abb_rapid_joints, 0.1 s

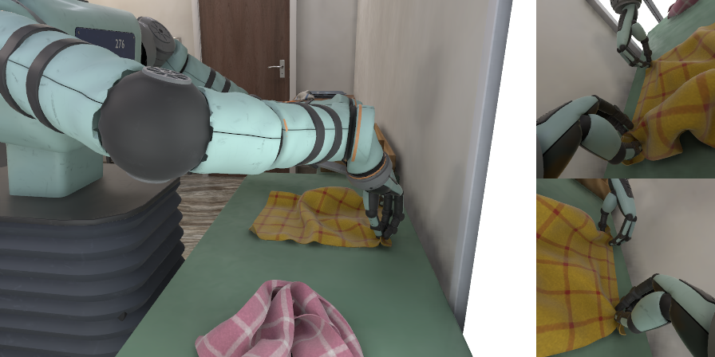R joints 73 41 -70 86 77 -55 36, 574 -43 20, 0 0 -100, 72 70 0, 0, tips 13 37 103, 18 47 105, 4 43 103. L joints 47 41 -36 87 82 -60 0, 585 128 15, 11 -14 -98, -63 76 -18, 20, tips 13 -24 104, 18 -56 105, 3 -56 105. Torso joints 224. Base. Camera 489 -668 297, -15 95 -29, 99 15 -1
T_ROB_R: MoveAbsJ [72.9,40.8,-70.0,86.3,76.6,-54.9,35.6], vmax, fine, tool0;
T_ROB_R: g_MoveTo 0.0;
T_ROB_R: Set_thumb [13.1,37.2,102.6];
T_ROB_R: Set_index [17.8,47.1,105.0];
T_ROB_R: Set_middle [3.8,43.2,103.4];
T_ROB_L: MoveAbsJ [47.4,41.0,-35.7,87.3,82.3,-59.8,0.4], vmax, fine, tool0;
T_ROB_L: g_MoveTo 20.0;
T_ROB_L: Set_thumb [13.1,-23.7,103.8];
T_ROB_L: Set_index [17.8,-56.1,105.4];
T_ROB_L: Set_middle [3.3,-56.4,105.2];
Set_torso [223.6];
Set_base [0.0,0.0,0.0];

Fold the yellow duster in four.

T_ROB_R: MoveAbsJ [73.0,40.7,-70.0,86.2,76.7,-54.9,35.6], vmax, fine, tool0;
T_ROB_R: Set_thumb [14.5,46.0,99.4];
T_ROB_R: Set_index [17.0,38.6,101.4];
T_ROB_R: Set_middle [3.8,42.6,102.6];
T_ROB_L: MoveAbsJ [47.4,41.0,-35.6,86.7,82.7,-59.6,-0.5], vmax, fine, tool0;
T_ROB_L: g_MoveTo 32.4;
T_ROB_L: Set_thumb [12.0,-14.2,104.7];
T_ROB_L: Set_index [17.8,-58.7,105.3];
T_ROB_L: Set_middle [3.3,-59.7,105.2];
Set_base [0.0,-0.1,0.0];
